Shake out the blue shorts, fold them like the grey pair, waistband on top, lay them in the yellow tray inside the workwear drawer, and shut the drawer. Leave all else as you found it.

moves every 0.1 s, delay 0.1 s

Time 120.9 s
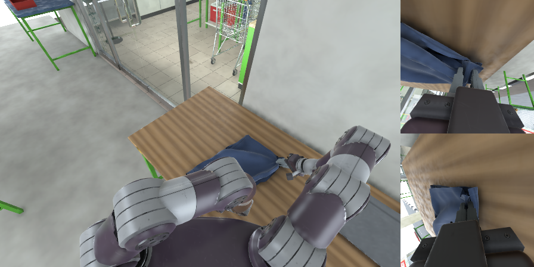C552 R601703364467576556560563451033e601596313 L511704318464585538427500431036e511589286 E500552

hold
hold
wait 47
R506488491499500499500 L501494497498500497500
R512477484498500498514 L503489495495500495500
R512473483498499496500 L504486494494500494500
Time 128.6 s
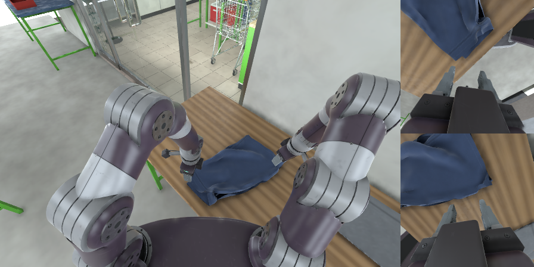C552 R585670348499598518589493545057e570553308 L485672333496600503474502403056e473553301 E500552

R479497507497485496500 L466495505500493500500
R479497507497485496500 L466496506499494500500
R479497508497486496500 L465497506499494499500
R478498509497486496500 L464497506499494499500
R478498509497486497500 L464497506500494499500
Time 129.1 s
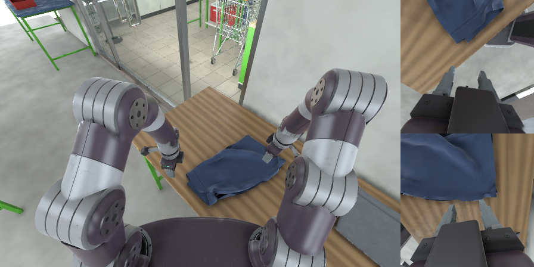C552 R574670353503599512573490568057e562553312 L468670336498600501486501401056e461551303 E500552

R478498509497487497500 L464498506500494500500
R479498510498487497500 L464498505499494500500
R479499510498487497500 L465498505499494500500
R480499509498488497500 L465499506500495500500
R481499508498489497500 L468499505500496500500
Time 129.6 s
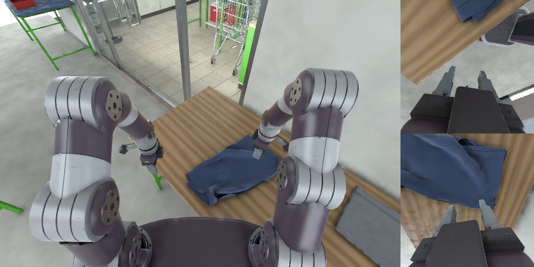C552 R564669358506600508555490583057e556555315 L451669339500600500496500400056e453551304 E500552

R488499505499493499500 L480499502500497500500
L493499500
hold
hold
hold
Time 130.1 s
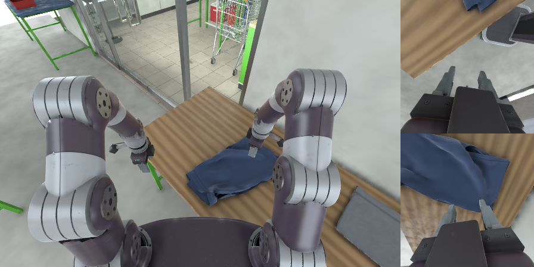C552 R560669360507600507548491587057e552555316 L445669341500600500499500400056e448551305 E500552

hold
R500500500 L500500500
hold
hold
hold
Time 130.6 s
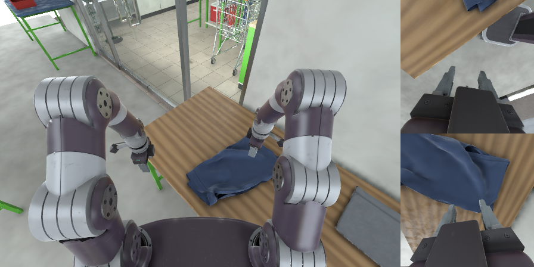C552 R560669360507600507548491587057e552556316 L445670341500600500499500400056e448552305 E500552

hold
B500503494
B501509484
B501516472
L498500500 B502523461
B503528451
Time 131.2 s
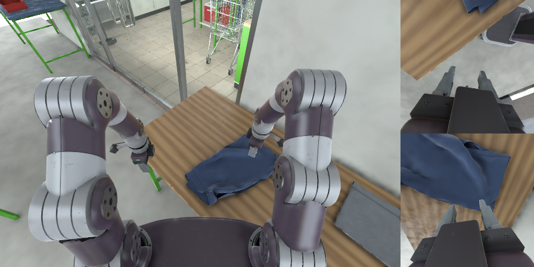C552 R560670360507600507548491587057e551556316 L444669341500600500499500400056e447552305 E500552

R498499499 B504533442
B504538435
B504541428
B505543423
B506545420
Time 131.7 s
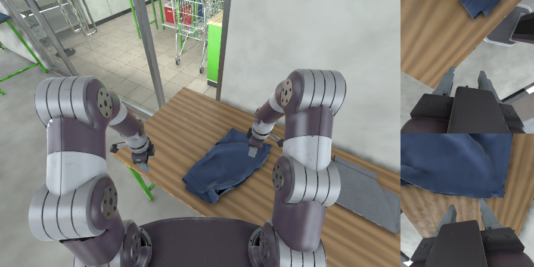C552 R560670360507600507548491587057e552556316 L445670341500600500499500400056e448552305 E500552

B506547419
B506546420
B506544423
B505541427
B504538432
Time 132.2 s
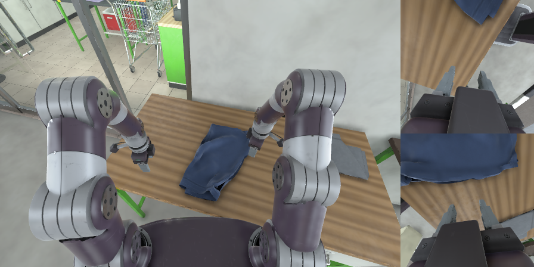C552 R561669361507600507548491587057e553556317 L445670341500600500499500400056e449552306 E500552

B504534440
B503530449
B502524459
B501517470
B501510482
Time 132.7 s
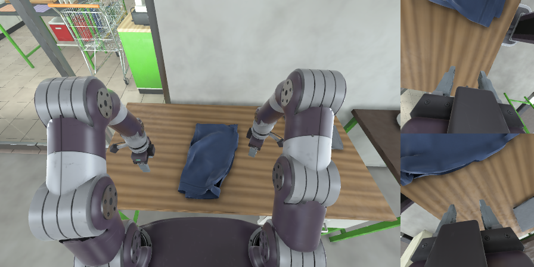C552 R561669360507600507548490587057e553556316 L445670341500600500499500400056e449552306 E500552

hold
hold
hold
hold
hold
